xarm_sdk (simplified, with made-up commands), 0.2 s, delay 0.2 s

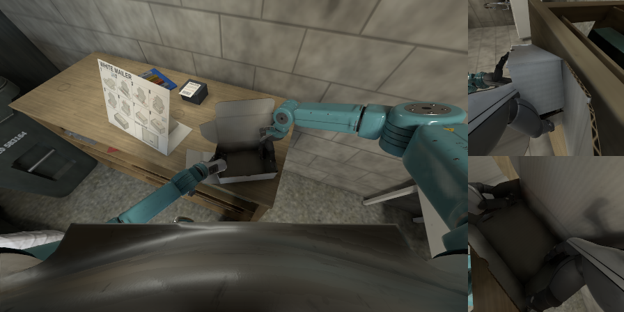R 412 -138 69, -64 -6 -77, 73 25 -63, 75, tips 15 3 124, 21 91 125, 4 95 125. L 443 74 33, 82 9 -57, -11 99 -1, 0, tips 10 -37 124, 19 -47 124, 2 -51 123. Base. Head 0 60. Camera 96 0 640, 51 0 -86, 0 -100 0
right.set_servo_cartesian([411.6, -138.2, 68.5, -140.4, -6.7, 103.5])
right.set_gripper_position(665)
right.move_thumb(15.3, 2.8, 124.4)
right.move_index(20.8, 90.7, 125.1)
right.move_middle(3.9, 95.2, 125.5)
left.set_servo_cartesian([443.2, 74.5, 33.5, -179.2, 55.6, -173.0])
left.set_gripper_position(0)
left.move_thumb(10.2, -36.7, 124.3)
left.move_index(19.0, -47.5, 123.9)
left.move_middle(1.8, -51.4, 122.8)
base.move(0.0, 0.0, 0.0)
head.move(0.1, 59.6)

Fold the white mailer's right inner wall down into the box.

right.set_servo_cartesian([422.2, -121.2, 66.3, -138.8, -8.0, 110.0])
right.set_gripper_position(615)
right.move_thumb(15.0, 2.7, 124.0)
right.move_index(21.3, 90.3, 125.3)
right.move_middle(-1.8, 84.4, 124.5)
left.set_servo_cartesian([456.1, 94.8, 29.6, -180.0, 56.0, -173.1])
left.move_thumb(20.7, -67.6, 110.4)
left.move_index(19.1, -33.0, 116.8)
left.move_middle(4.9, -40.2, 116.8)
base.move(-0.1, 0.0, 0.0)
